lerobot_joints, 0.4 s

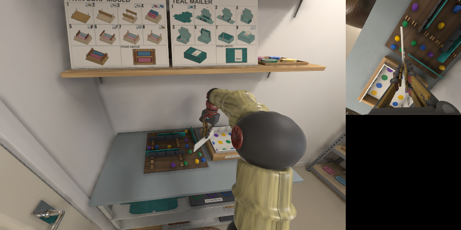R joints 24 4 19 86 1 71 40, 531 -217 167, 0 2 -100, 90 43 1, 4. Torso joints 36. Base. Camera 60 162 706, 79 -26 -56, -31 -95 0
{"j1.pos": 24.2, "j2.pos": 3.9, "j3.pos": 18.7, "j4.pos": 86.1, "j5.pos": 1.3, "j6.pos": 71.5, "j7.pos": 40.1, "grip.pos": 3, "t1.pos": 35.5, "forward.pos": 0.0, "left.pos": 0.0, "turn_left.pos": 0.0}

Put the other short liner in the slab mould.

{"j1.pos": 34.5, "j2.pos": 12.2, "j3.pos": 16.8, "j4.pos": 77.4, "j5.pos": 0.8, "j6.pos": 73.6, "j7.pos": 12.5, "grip.pos": 0, "t1.pos": 35.5, "forward.pos": 0.2, "left.pos": -0.1, "turn_left.pos": 0.0}
